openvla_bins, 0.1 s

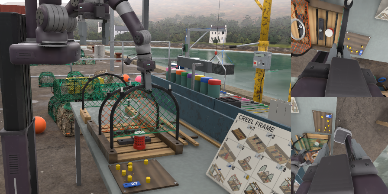R -175 -192 1013, -2 98 22, -79 12 -60, 74. L 8 -50 1379, 10 96 27, 36 21 -91, 20. Base. Camera 591, 2 -98 -21

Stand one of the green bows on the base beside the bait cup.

128 128 128 128 128 128 202 128 130 127 128 128 128 0 128 128 128
